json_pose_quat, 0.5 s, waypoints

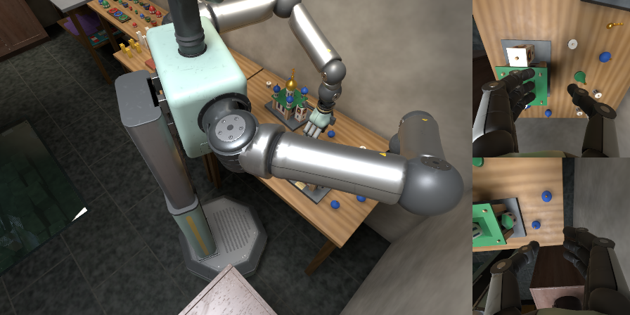R 525 -321 1032, 0 0 -100, 36 -93 0, 39, tips 0 -29 145, 23 27 147, 0 28 147, -23 28 146. L 491 -24 994, 1 -1 -100, 95 33 1, 54, tips 0 36 145, 23 -35 147, 0 -35 147, -23 -34 147. Base. Camera -33 -574 1865, 16 54 -82, 93 -36 -5
{"right": {"position": [0.525, -0.321, 1.032], "rotation": [0.001, -0.983, -0.185, -0.003], "gripper": 0.039, "thumb": [0.000, -0.029, 0.145], "index": [0.023, 0.027, 0.147], "middle": [0.000, 0.028, 0.147], "ring": [-0.023, 0.028, 0.146]}, "left": {"position": [0.491, -0.024, 0.994], "rotation": [0.008, 0.581, 0.814, 0.000], "gripper": 0.054, "thumb": [0.000, 0.036, 0.145], "index": [0.023, -0.035, 0.147], "middle": [0.000, -0.035, 0.147], "ring": [-0.023, -0.034, 0.147]}, "base": [0.000, 0.000, 0.000]}

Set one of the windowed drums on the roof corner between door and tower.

{"right": {"position": [0.524, -0.322, 1.032], "index": [0.023, 0.027, 0.146]}, "left": {"position": [0.532, 0.053, 0.882], "rotation": [-0.001, 0.454, 0.891, 0.006], "thumb": [0.000, 0.037, 0.145], "middle": [0.000, -0.036, 0.147], "ring": [-0.023, -0.035, 0.147]}}
